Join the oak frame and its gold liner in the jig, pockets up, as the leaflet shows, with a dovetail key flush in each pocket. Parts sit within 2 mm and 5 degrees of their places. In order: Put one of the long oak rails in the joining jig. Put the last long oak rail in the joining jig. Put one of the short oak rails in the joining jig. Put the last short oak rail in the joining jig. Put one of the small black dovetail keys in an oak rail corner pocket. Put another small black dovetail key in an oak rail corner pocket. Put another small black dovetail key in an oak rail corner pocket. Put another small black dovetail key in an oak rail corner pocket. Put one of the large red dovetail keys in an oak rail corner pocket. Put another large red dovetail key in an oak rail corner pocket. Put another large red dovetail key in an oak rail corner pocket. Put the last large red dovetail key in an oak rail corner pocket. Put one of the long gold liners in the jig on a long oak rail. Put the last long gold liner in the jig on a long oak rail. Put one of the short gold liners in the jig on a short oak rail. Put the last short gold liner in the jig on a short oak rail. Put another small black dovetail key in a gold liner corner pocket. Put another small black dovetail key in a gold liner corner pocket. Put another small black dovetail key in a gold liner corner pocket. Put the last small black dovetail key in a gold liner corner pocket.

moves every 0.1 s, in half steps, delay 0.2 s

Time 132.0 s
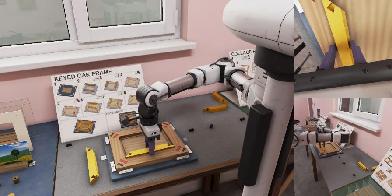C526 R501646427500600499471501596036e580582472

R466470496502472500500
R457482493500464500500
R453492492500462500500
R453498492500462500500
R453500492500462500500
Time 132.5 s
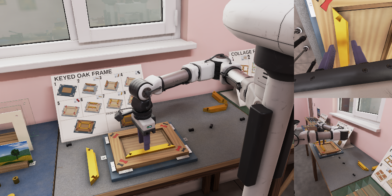C526 R493639426500600499451501587039e571578471

R453500492500462500500
R453500492500462500500
R453500492500462502500
R453500492500462502500
R453500492500462500500e458508485
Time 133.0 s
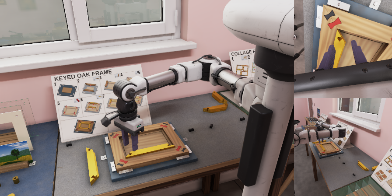C526 R480639424501600499424501565039e559578468

R453500492500462500500
R453502492500462500500
R453500492500462500500
R453500492500462502500
R453500492500462502500
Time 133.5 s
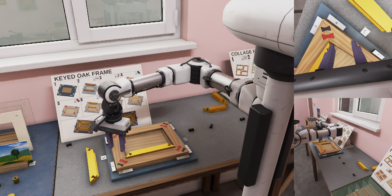C526 R468639422501600499406501533039e548579463

R453500492500462500500
R453500492500462500500
R454500494500462502500
R454504494500462502500
R455518494502462500500
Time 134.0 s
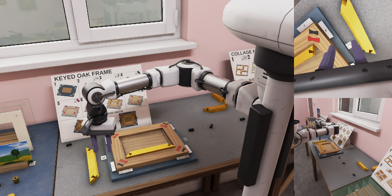C526 R455639420501600499400501498039e537579457

R459530493502466500500
R472536494500478502500
R487534499499490502500
R496522501
R498508500500500500500
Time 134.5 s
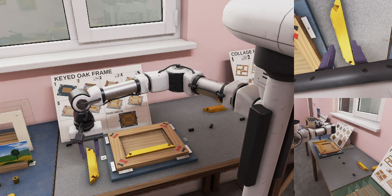C526 R445646419501600500405501470039e530582452

hold
hold
R502508500
R501518498
R500522498
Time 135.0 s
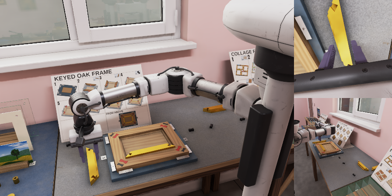C526 R445648419501600500405501470039e530583452

R500520500
hold
R500504500
hold
R500500500502500500461
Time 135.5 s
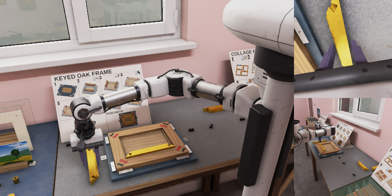C526 R445652419501600500405501470039e530585451

hold
hold
hold
hold
hold
hold
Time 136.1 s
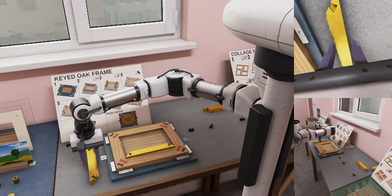C526 R445652419501600500405501470039e530585451

hold
hold
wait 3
R500486500
R500466500
R505440503500504500500
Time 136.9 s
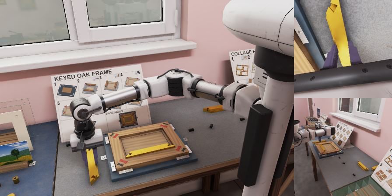C526 R445651419501600500405501470025e530584451

R512426507500510500500
R524442517500520500500
R535470525498530500500
R540490530500534500500
R542496531500536498500e544504529
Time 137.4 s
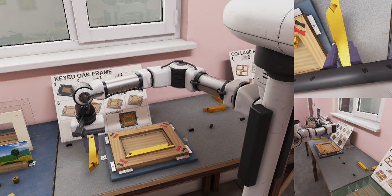C526 R450637422500600500401500484025e535577455

R544498531500536498500
R544500531500536500500
R544500531500538500500
R544500531500538500500
R542500531500538500500
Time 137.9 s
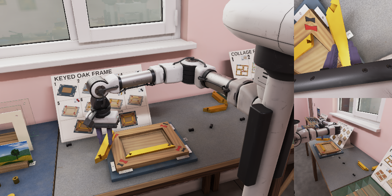C526 R462637430500600500402500518025e547577463

R542500531500536498500
R545500533500536498500
R545500533500538500500
R544500531500538500500
R544500531500538500500
